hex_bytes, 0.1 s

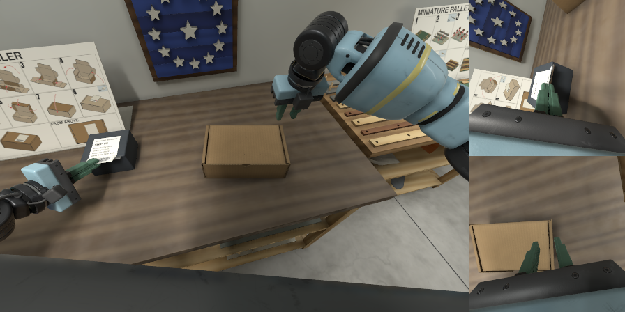R 141 348 407, -3 97 23, 99 0 17, 30. L -375 421 295, 32 37 87, 8 91 -41, 0. Base. Head 4 53. Camera 511, 0 80 61, 100 0 0

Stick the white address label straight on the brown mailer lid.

800800800800800800BA1800800800800800800FFF800800800800800
